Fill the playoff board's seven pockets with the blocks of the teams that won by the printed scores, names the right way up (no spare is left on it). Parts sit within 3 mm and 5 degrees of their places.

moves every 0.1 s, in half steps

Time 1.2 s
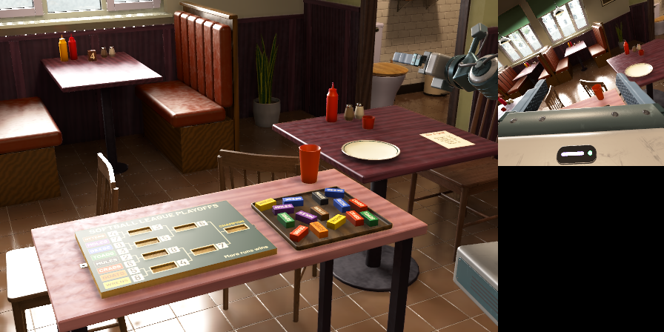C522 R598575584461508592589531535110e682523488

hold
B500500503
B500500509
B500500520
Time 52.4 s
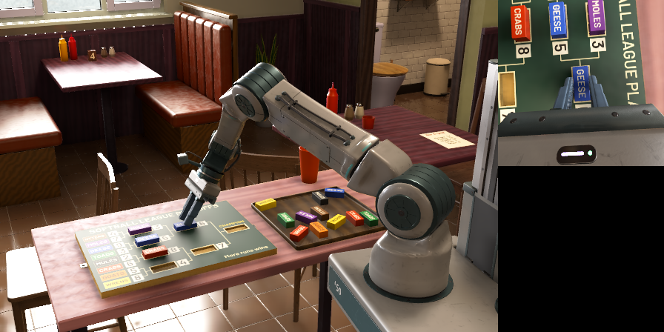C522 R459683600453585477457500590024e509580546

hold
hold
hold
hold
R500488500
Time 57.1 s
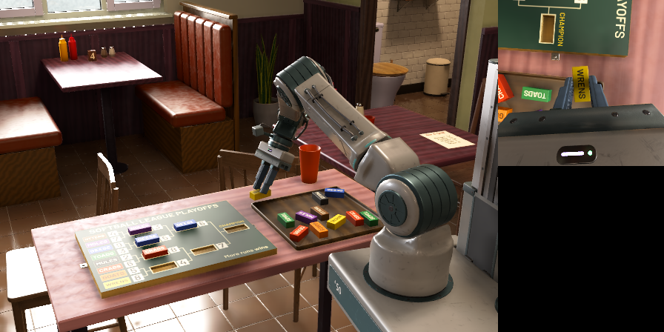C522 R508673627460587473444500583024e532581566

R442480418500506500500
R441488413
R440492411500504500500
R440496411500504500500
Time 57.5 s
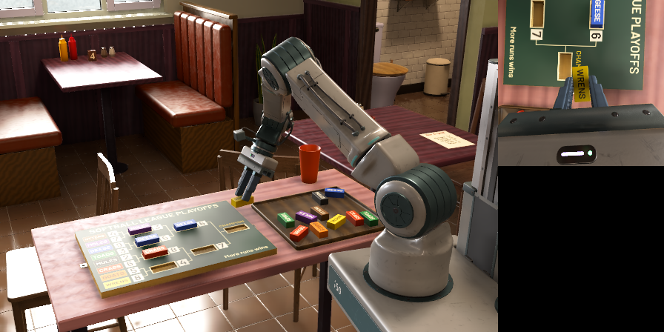C522 R495670608459587475447500585024e524568553

R440498411498506500500e466464438
R439502413498506500500e468470438
R439506413500504500500e473472442
R440506411500504500500e477472443
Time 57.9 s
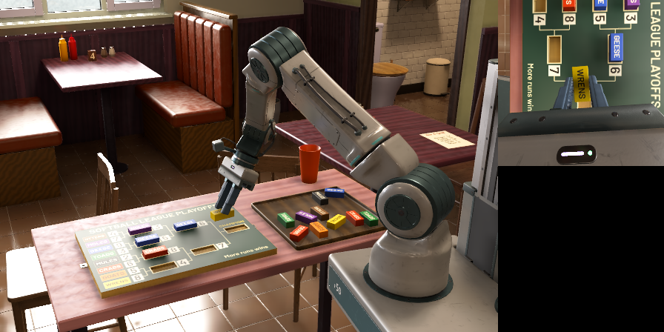C522 R482671590458588476450500587024e517561541

R442508411500504500500e479476445
R442512411500504500500e478482447
R439514413500506502500e480486448
R439514413
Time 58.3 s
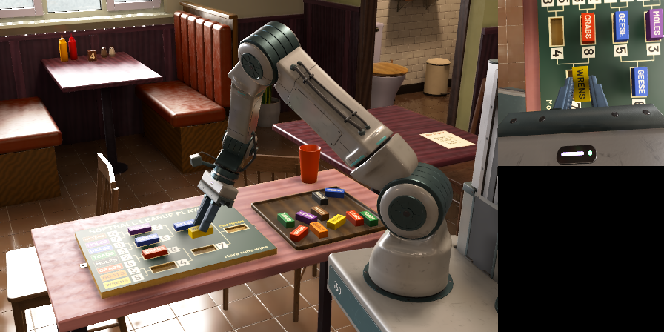C522 R470674571457587478454500589024e513557529

R441514413498506500500
R447514423
R457514434500504502500
R470512453500504502500
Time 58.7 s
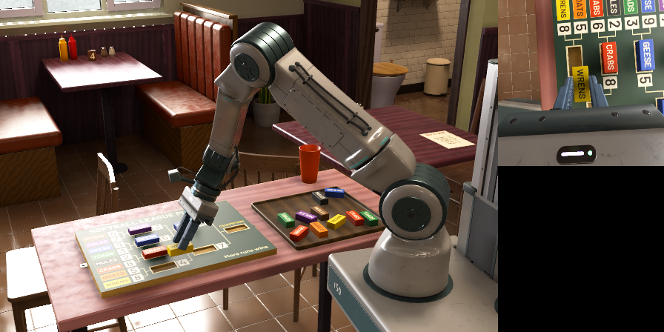C522 R460677556456587479457500590024e509556520

R481506470
R491504487
hold
hold
hold
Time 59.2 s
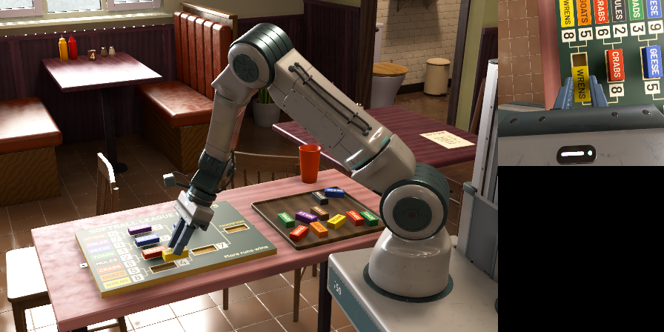C522 R458678553456587479457500590024e508556518

R493500496
R485504492
R477508486
R471512484
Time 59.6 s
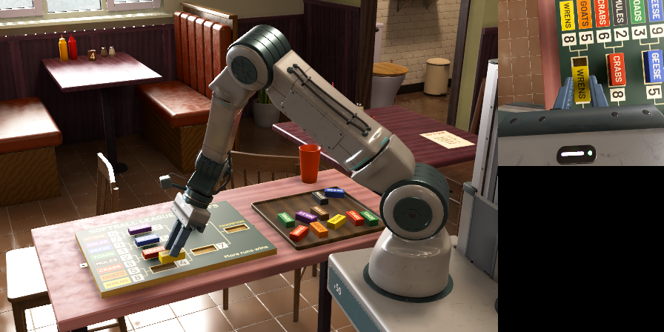C522 R455679552456587479457500590024e507557518

R472512487
R482512491
R493512496
R499516498
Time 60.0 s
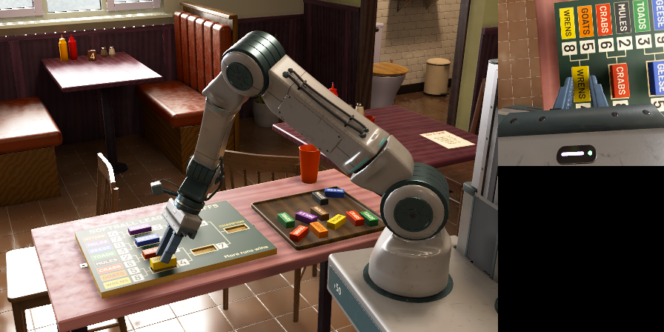C522 R451681550456587479457500590024e505559517

R500516500
R500516500
hold
R500504500
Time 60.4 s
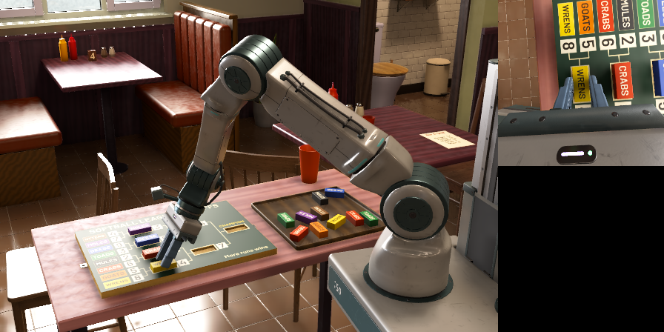C522 R451684550456587479457500590024e504561518

hold
hold
R500502500500500500510
R500502500500500500506
hold
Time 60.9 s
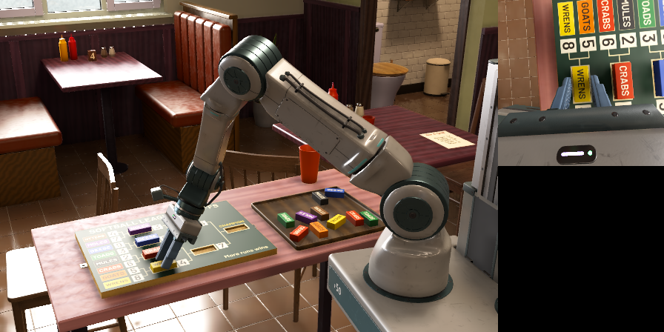C522 R451684549456587479457500590030e504561518

hold
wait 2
R500490500
R504476501
R511462505500504502500
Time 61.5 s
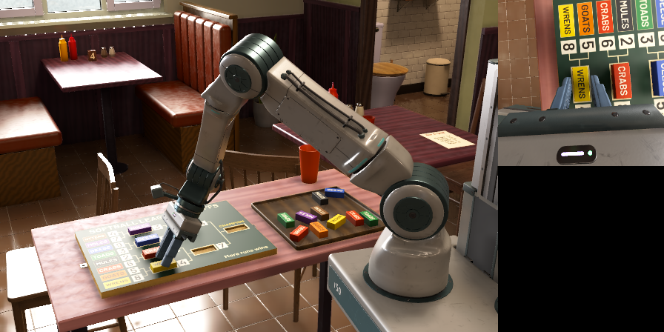C522 R451682550456587479457500590030e505560517

R526456513500508502500
R549460525497518505500
R571468536494526507500
R586478544494532509500e542468523
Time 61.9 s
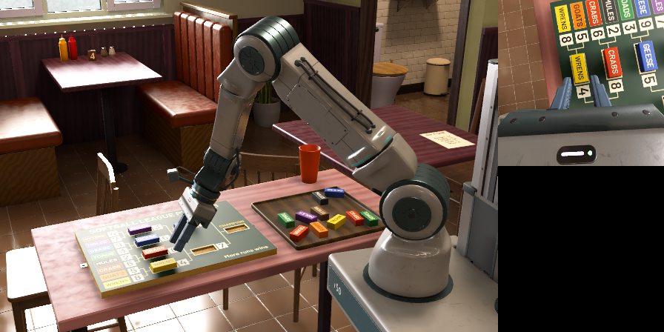C522 R461674554450585483469501595030e512552519

R589486547496536507500
R591492548498538508500
R593494548499538506500
R593494548499536506500
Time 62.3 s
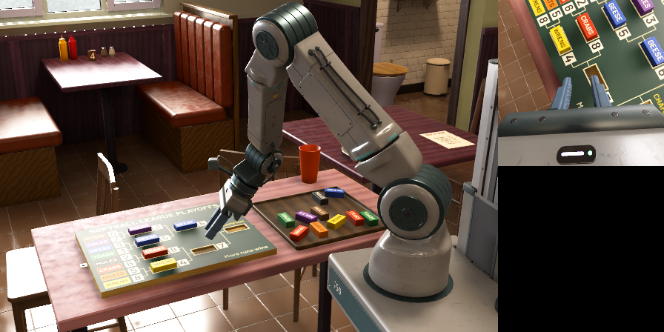C522 R480672564443582496495502600030e521546524

R593496548501536504500
R593496548501538502500
R593498548501538502500
R595500548502538500500
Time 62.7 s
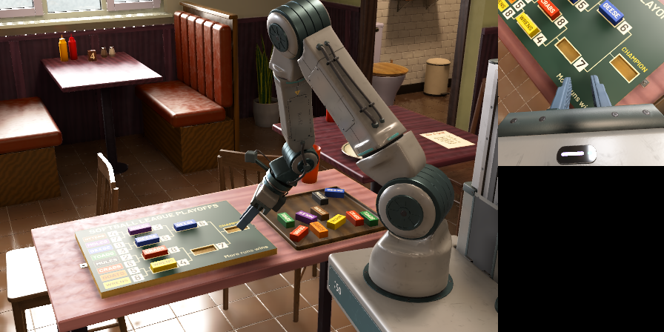C522 R497671573441580510519502598030e527544529

R597500549502538499500
R598500547502538499500
R596502547502538499500
R597504549500538498500
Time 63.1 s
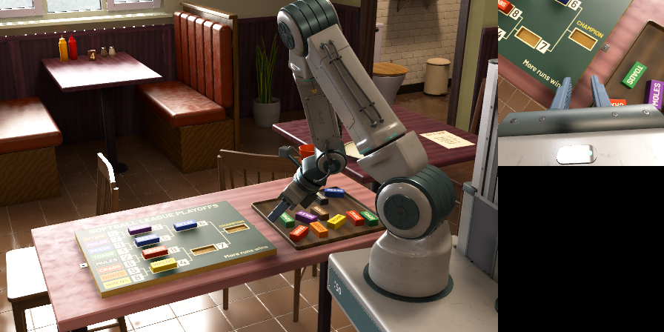C522 R520671584448580529548500588030e531544534

R599504549501538496500
R599504548499538496500
R598506545499538496500
R598506545497538497500
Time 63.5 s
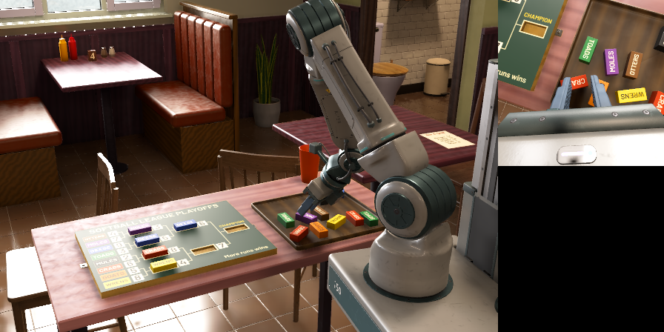C522 R541672594460581542570499571030e536546540

R600506546495538497500
R600508546493538496500
R598508543493538494500
R591508539493536496500
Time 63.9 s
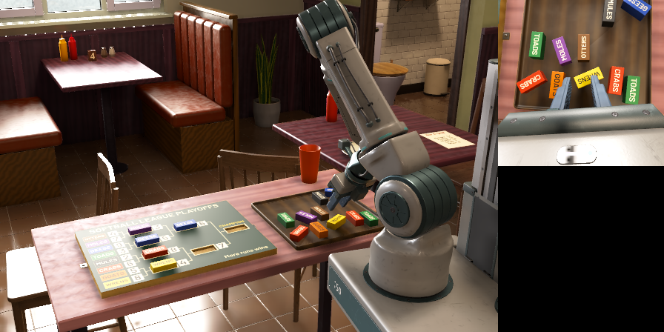C522 R562673604474584547587499549030e542548547

R579508532490532498500
R558506525492524498500
R535502515494516499500
R515500506
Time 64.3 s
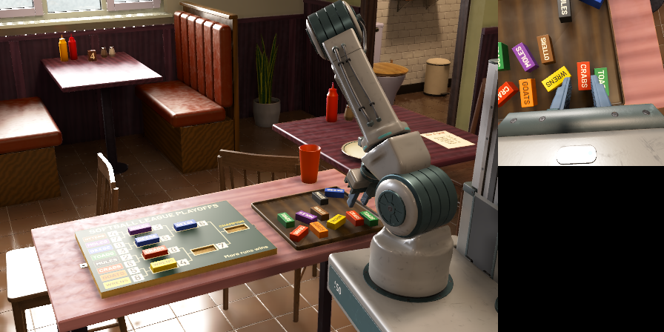C522 R574675609484587546595500533030e546550551

R506500501
hold
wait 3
R498500500
R498502500
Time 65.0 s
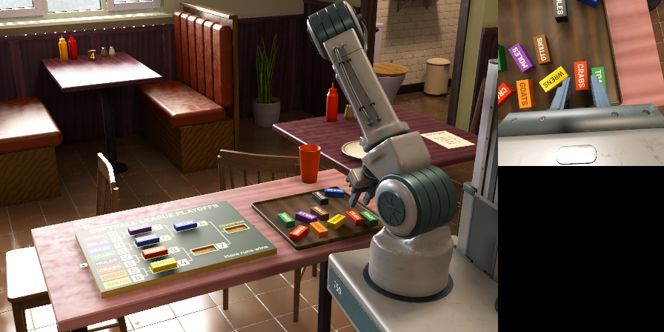C522 R575675609484587546595500532030e546550552

hold
hold
hold
R507506504500502500470
R516512508
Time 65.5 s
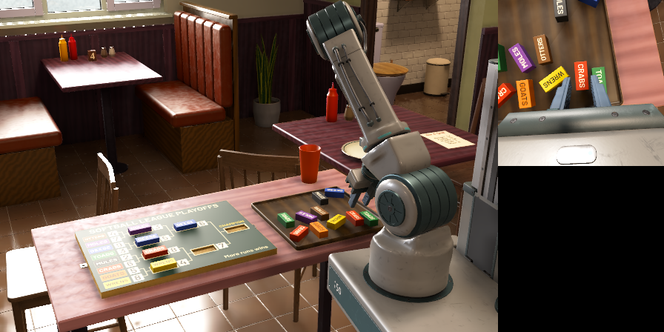C522 R575675609484587546595500531019e546550552

R531522518
R538528522
R531532518
R518528509
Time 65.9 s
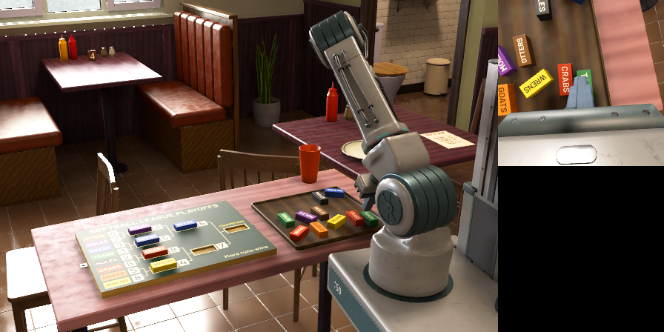C522 R582681613484588546595501531000e549557559

R507520504
R502514500
R502506500
R504504501
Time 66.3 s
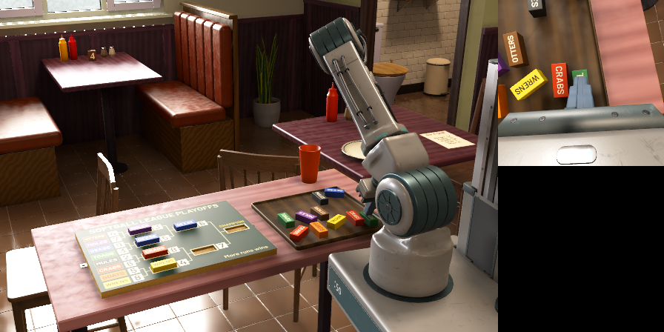C522 R583684614484587546595501531000e549559562

R508504502
R510504502
R508502502
R506500501
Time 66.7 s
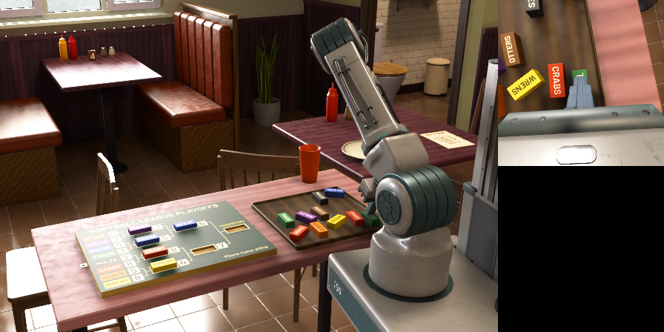C522 R584684614484587546595501531000e550560562

R504494501
R495486497500500498535
R460478480
R430476466500500500500
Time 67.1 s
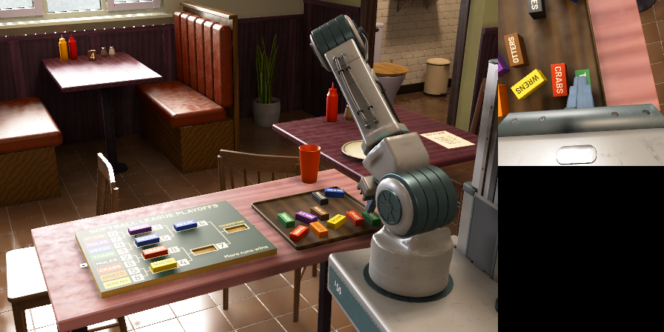C522 R582681613485587546595500531000e548557559

R443484471
hold
hold
hold
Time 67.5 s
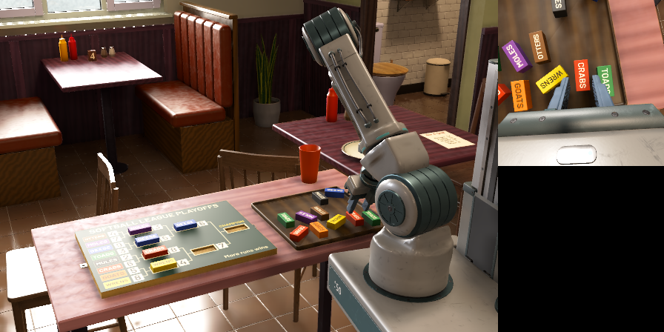C522 R575679609485587546595500531035e545553554

hold
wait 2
R498506500
R498514500
R498522500500498500500
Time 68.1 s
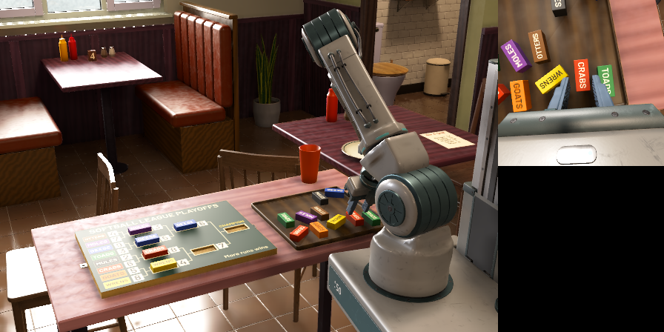C522 R574680609485587546595500531035e544555555

R500526500
R500524500
R498518500
hold
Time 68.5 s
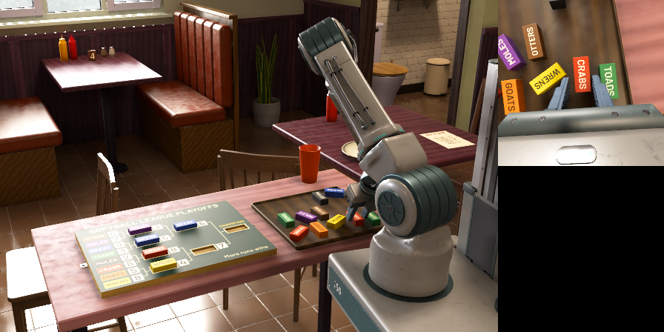C522 R574685609484587546595500532035e543559559

R500502500
hold
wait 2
R500500498500500500465
hold
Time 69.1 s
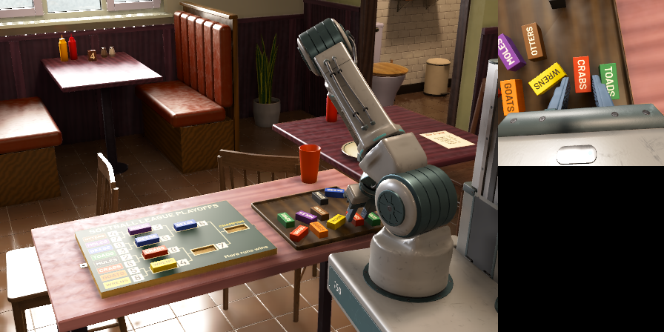C522 R574685609484587546595500532025e543559559

hold
hold
R500498500
R500490500
R500476500
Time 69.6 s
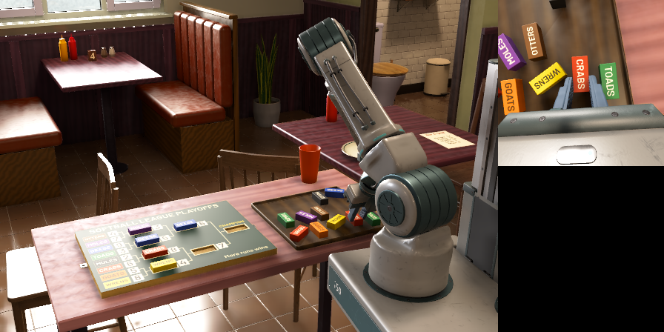C522 R574685609484587546595500532025e543559558

R494460499500498500500
R486450497502496500500
R467452490504488501500
R449460483508478502500
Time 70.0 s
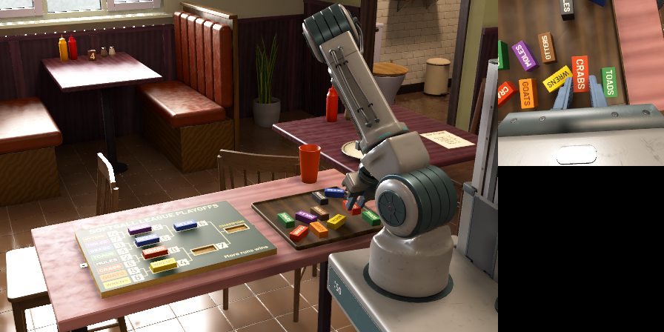C522 R571676608482587546593500536025e544550551

R433472479510470502500
R427482478510464502500
R428488476507462504500
R428490476507462504500
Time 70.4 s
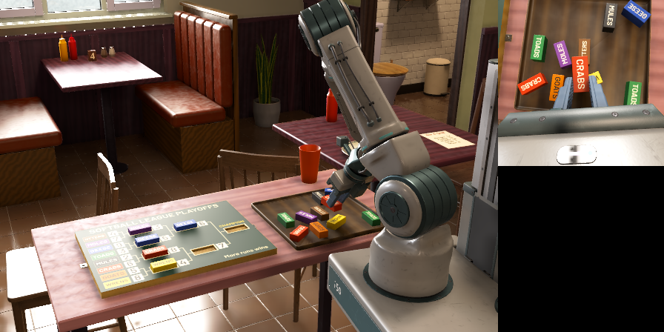C522 R557671603469583546582499557025e542546545

R426494475505462505500
R426496473503462505500
R426498473501460504500
R427498471501460502500
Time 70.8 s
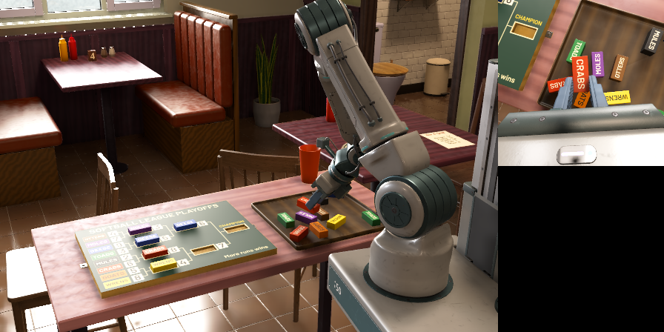C522 R541670598455581537563499578025e539546543

R429500472501462502500
R429502472500462502500
R429504472498460501500
R429506472498460501500e474510496
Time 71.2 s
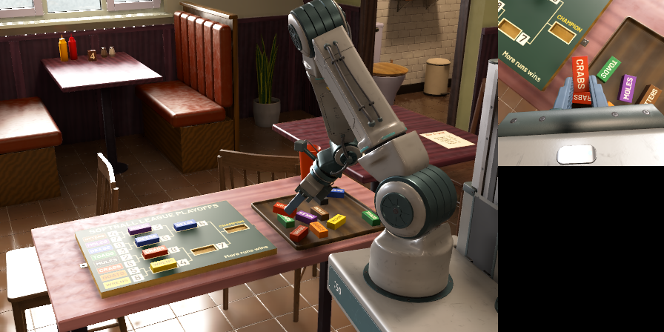C522 R526671592445581523538500592025e536546541

R431506470498462501500
R431508470498462500500
R433508471499462498500
R433510471499462496500
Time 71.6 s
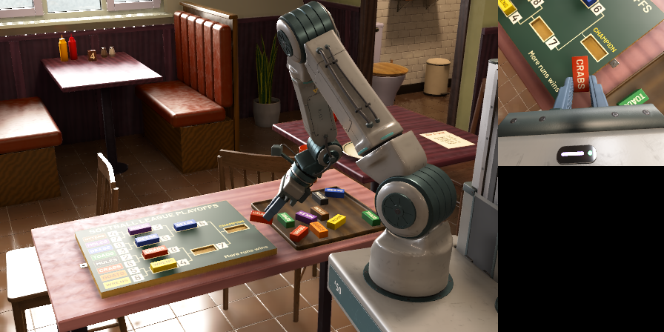C522 R511672586442581505511501599025e530549540

R433510471499462496500
R433510471499462496500
R435512473501462494500
R436514474504462493500
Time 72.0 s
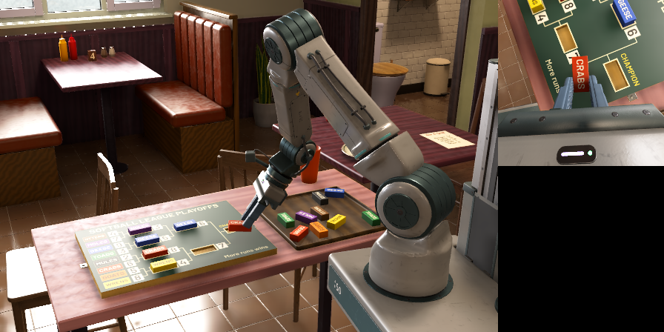C522 R497675580446583489483502599025e524552538

R436514474504464491500
R442514475504468491500
R455512483506476493500
R470508488505484497500
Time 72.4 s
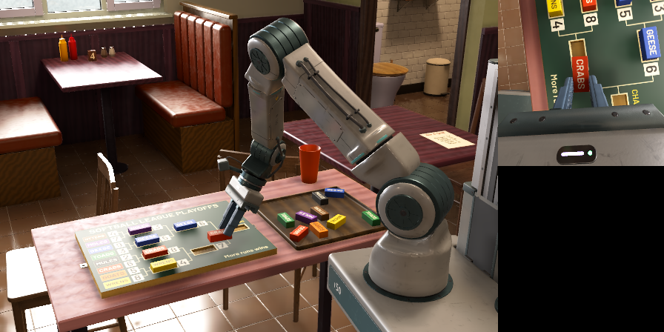C522 R486678575454587480461500592025e517556534

R485502494502492499500
R495500497
hold
hold
